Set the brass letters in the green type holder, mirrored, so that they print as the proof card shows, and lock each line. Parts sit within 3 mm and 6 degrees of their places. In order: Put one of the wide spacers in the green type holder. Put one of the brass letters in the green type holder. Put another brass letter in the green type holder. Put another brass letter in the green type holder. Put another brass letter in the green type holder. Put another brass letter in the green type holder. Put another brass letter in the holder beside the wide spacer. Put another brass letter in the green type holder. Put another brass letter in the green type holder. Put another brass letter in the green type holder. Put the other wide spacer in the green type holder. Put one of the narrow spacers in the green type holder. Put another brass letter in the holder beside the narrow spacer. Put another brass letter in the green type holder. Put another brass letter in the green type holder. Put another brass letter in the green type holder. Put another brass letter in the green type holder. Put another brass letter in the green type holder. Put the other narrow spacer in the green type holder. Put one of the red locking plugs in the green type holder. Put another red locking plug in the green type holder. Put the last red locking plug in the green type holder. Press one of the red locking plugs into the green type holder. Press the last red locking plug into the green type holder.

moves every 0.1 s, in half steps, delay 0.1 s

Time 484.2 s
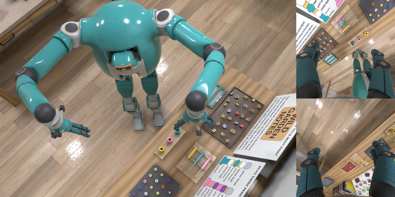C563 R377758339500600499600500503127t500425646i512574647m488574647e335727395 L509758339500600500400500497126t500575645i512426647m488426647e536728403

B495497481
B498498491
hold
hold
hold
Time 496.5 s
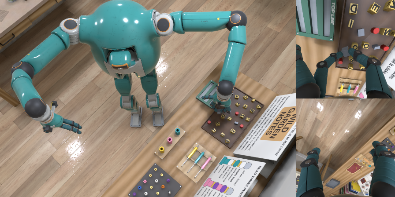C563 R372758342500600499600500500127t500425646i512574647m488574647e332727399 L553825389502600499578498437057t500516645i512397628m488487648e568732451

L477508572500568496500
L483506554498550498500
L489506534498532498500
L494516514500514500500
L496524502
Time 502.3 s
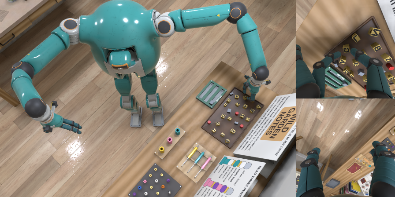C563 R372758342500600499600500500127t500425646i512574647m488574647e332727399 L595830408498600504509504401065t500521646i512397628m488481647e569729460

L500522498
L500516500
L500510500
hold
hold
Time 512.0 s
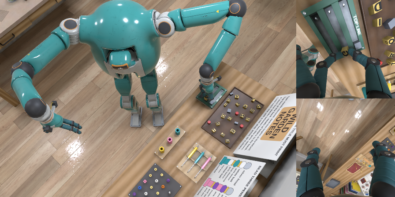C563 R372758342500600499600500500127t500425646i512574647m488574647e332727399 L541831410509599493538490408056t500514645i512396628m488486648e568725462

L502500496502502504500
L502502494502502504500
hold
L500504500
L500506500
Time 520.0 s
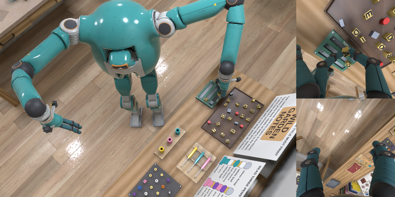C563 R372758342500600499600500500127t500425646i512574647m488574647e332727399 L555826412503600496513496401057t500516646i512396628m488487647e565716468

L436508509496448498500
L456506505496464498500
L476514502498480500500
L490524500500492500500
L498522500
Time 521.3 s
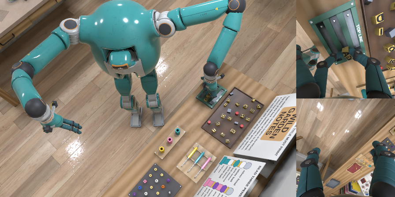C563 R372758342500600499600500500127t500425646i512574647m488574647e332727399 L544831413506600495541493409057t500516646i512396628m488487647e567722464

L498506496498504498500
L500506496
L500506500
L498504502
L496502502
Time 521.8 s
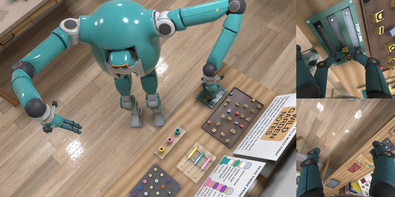C563 R372758342500600499600500500127t500425646i512574647m488574647e332727399 L544832413507600494539491408057t500516646i512396628m488487647e567723464

L496502500
L498504498
L498506496500502502500
L500506496502502504500
hold
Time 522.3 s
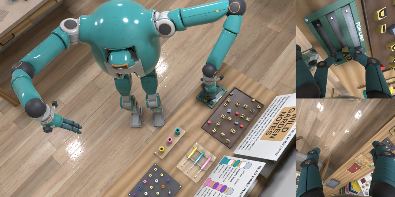C563 R372758342500600499600500500127t500425646i512574647m488574647e332727399 L543834412505600494539493408057t500516646i512396628m488487647e568724463

L500500498
hold
hold
Lt500506500m500496500
Lt500504499
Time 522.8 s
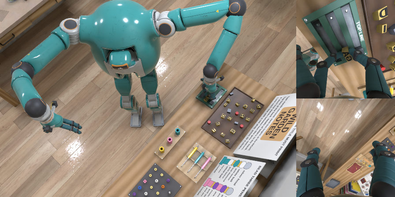C563 R372758342500600499600500500127t500425646i512574647m488574647e332727399 L543834412505600495539493408058t500517646i512396628m488487647e568725463

hold
Lt500504500m500496500
Lt500502500
Lt500500501
Lt500499500
Lm500499499
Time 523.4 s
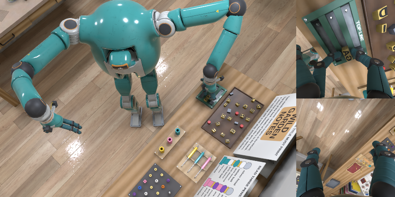C563 R372758342500600499600500500127t500425646i512574647m488574647e332727399 L543834412505600494539493408065t500521645i512396628m488481647e568725463

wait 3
L500494500
L500486500
L500480498
L500478494502502500500
L504484482502518502500
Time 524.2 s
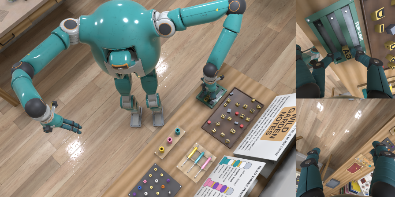C563 R372758342500600499600500500127t500425646i512574647m488574647e332727399 L543830412505600495539493408065t500521645i512396628m488481646e567722464

L508492470502540502500
L509494454504568502500
L511492436504590502500
L511494428504600502500
L511496430506602500500
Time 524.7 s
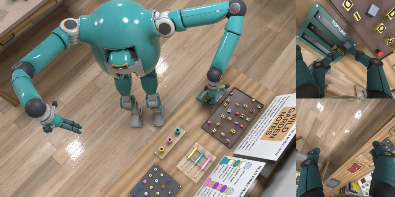C563 R372758342500600499600500500127t500425646i512574647m488574647e332727399 L545828402501600496492496400065t500521645i512397628m488481646e568727461

Re500500500 L513498430506602498500e501548452
L513502428504602498500
L511506428504604498500
L509510432504602496500
L509510436504594496500
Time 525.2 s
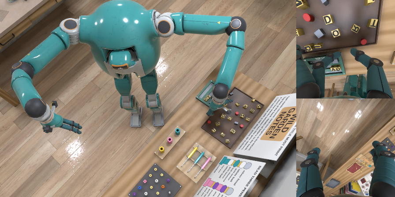C563 R372758342500600499600500500127t500425646i512574647m488574647e332727399 L548828381501600502409502459065t500521645i512397628m488481646e568744445

L509510444502582496500
L507508460500560496500
L504506476500538496500
L502504488500520498500
hold
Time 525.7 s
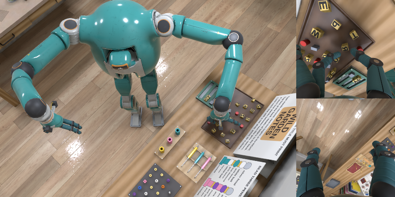C563 R372758342500600499600500500127t500425646i512574647m488574647e332727399 L550830370505600502401505514065t500521645i512397628m488481646e565749438

L500502500
hold
hold
L500510502500498500500
L500520500
L500522500500498500500
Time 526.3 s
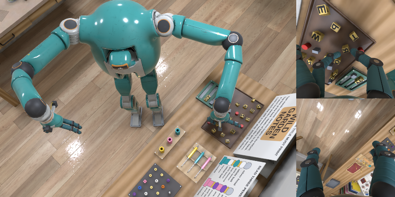C563 R372758342500600499600500500127t500425646i512574647m488574647e332727399 L550831369505600502401505516065t500521645i512397628m488481646e565750437

L502516500
L502508500
hold
hold
Lt500495500m500503501
hold
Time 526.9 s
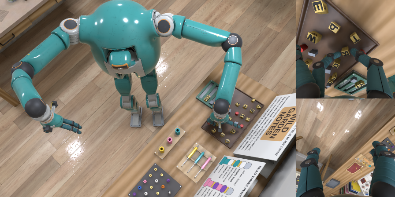C563 R372758342500600499600500500127t500425646i512574647m488574647e332727399 L550835369505600502401505515065t500521645i512397628m488481646e565752437

Lm500503501
Lm500504500
Lm500505500
Lm500505499
Lt500499500m500506499
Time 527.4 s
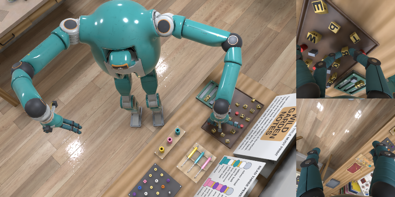C563 R372758342500600499600500500127t500425646i512574647m488574647e332727399 L550835369505600502401505515058t500516645i512397628m488485648e565752437

Lt500498500m500506498
Lt500497500m500507498
Lt500495499m500507498
Lt500494498
Lt500494498m500508497
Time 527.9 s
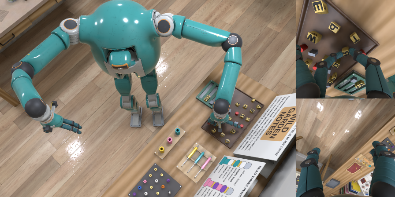C563 R372758342500600499600500500127t500425646i512574647m488574647e332727399 L550835369505600502401505515057t500516646i512397628m488487648e565752437

L500500500
L500490500
L500476500
L500466500
L500466504500496500500
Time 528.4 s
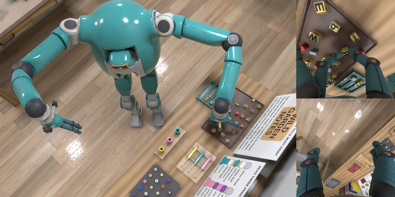C563 R372758342500600499600500500127t500425646i512574647m488574647e332727399 L550831369505600501401505515057t500516646i512397628m488487648e565750438

L498476518500480502500
L499488532498460502500
L497492552498432504500
L495488570498410504500
L495488576496400504500
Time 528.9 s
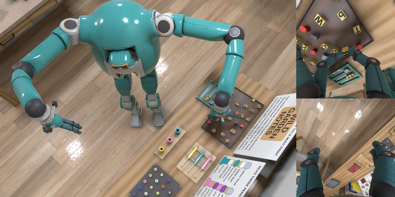C563 R372758342500600499600500500127t500425646i512574647m488574647e332727399 L550826378503600502403503476057t500516646i512397628m488487648e568742447

L495492578494398504500
L495496578494398504500
L495498578496398502500
L495502578496398500500
L493506576494400500500
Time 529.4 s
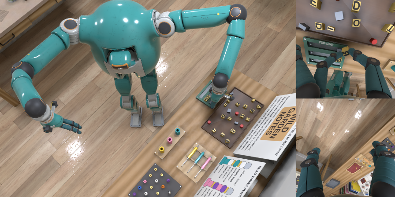C563 R372758342500600499600500500127t500425646i512574647m488574647e332727399 L549825399501600497464498407057t500516646i512396628m488487648e568725462

L493506570496406500500
L495506562496418498500
L497506546498438498500
L496506528500460500500
L498516512500482500500
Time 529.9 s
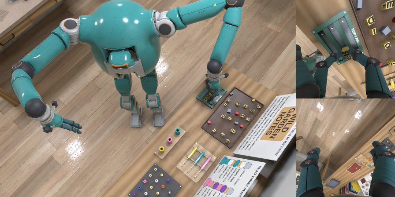C563 R372758342500600499600500500127t500425646i512574647m488574647e332727399 L547827415505600495536493407057t500516646i512396628m488487648e565715467

L498524502
L498518498
L500508498
hold
L500500500
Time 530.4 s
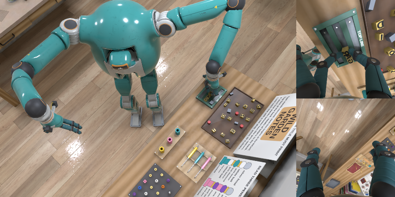C563 R372758342500600499600500500127t500425646i512574647m488574647e332727399 L547831416505600495540493409057t500516646i512397628m488487648e566719466

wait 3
L500502498
L498504498
L498506498
L498506500
L498504500
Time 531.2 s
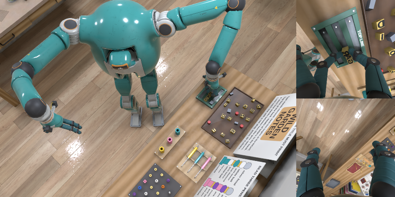C563 R372758342500600499600500500127t500425646i512574647m488574647e332727399 L547832416505600495540493409057t500516646i512397628m488487648e566720465

L498502502
L498502500
L498504498
L498506496502500502500
L500506496504500504500
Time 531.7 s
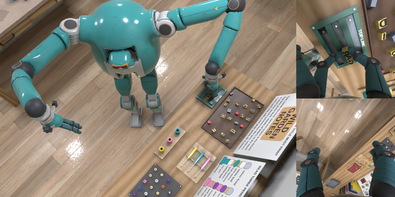C563 R372758342500600499600500500127t500425646i512574647m488574647e332727399 L546833416505600495540493409057t500516646i512397628m488487648e567721465

L500506496504500504500
hold
hold
hold
Lt500504499m500496499
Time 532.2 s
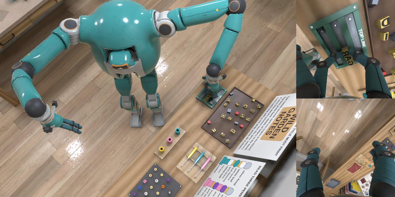C563 R372758342500600499600500500127t500425646i512574647m488574647e332727399 L546834415503600498540496409057t500516646i512397628m488487648e567723464

hold
hold
Lt500506500m500496501
Lt500503500
Lm500498500
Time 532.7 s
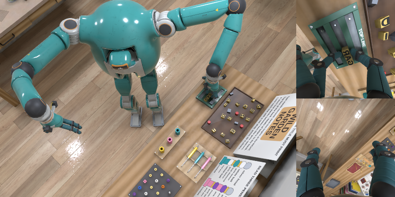C563 R372758342500600499600500500127t500425646i512574647m488574647e332727399 L546834415503600497540496409065t500522645i512397628m488482647e567723464

Lt500499500
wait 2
L500492500
L500484500
L502478500
L508478496
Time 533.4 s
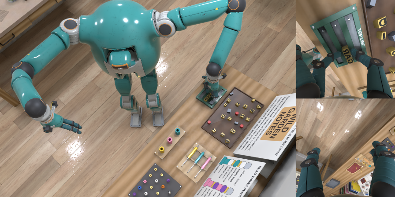C563 R372758342500600499600500500127t500425646i512574647m488574647e332727399 L546831415503600497540496409065t500521645i512397628m488481647e566720465

L530482486502496502500
L558490475504492504500
L587498465506488508500
L601504458508488508500
L583508465506490506500
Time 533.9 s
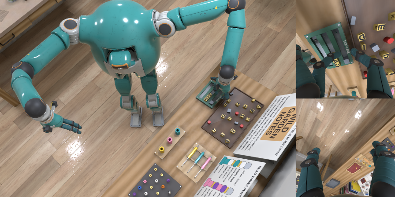C563 R372758342500600499600500500127t500425646i512574647m488574647e332727399 L564829408498600502547503412065t500521645i512397628m488481647e567722464

L554508477502494504500
L526506490
L508506498
hold
hold
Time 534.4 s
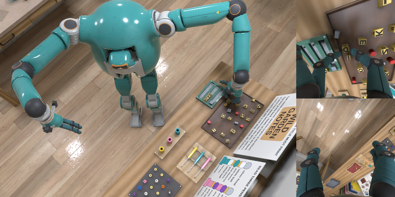C563 R372758342500600499600500500127t500425646i512574647m488574647e332727399 L571830405496600503549505413065t500521645i512397628m488481647e568727462

L500500500500498500500
hold
hold
L500510500
L500520502
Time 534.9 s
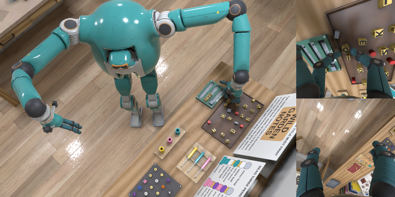C563 R372758342500600499600500500127t500425646i512574647m488574647e332727399 L571831404496600503550505414065t500521645i512397628m488481647e568727462

L500522502
L500516500
L500508500
hold
hold
